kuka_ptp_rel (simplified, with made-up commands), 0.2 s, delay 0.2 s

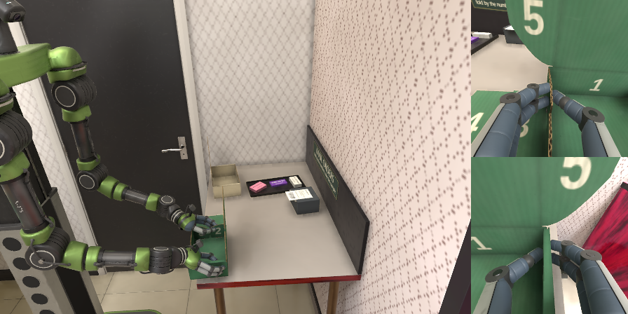R joints -7 -5 82 61 -37 29, 591 -117 909, 87 -3 -49, 4 -99 14, 6, tips 0 -17 143, 12 7 145, -12 4 146. L joints -10 -11 82 90 -31 5, 557 104 918, 93 0 -36, 0 -100 0, 0, tips 0 9 144, 12 -6 146, -12 -5 145. Torso joints 777. Base. Camera 693 -973 1797, -2 89 -45, 100 -1 -6

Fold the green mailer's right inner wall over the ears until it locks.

R: PTP_REL {A1 0.16, A2 -0.52, A3 2.38, A4 -2.97, A5 -1.41, A6 3.15}
R: GRIP(0.0)
R: SET_thumb({thumb_x 0.0, thumb_y -1.8, thumb_z 1.4})
R: SET_index({index_x 0.0, index_y 1.8, index_z 1.4})
R: SET_middle({middle_x 0.0, middle_y 3.1, middle_z 2.2})
L: PTP_REL {A1 0.00, A2 -0.09, A3 0.11, A4 0.03, A5 0.00, A6 -0.03}
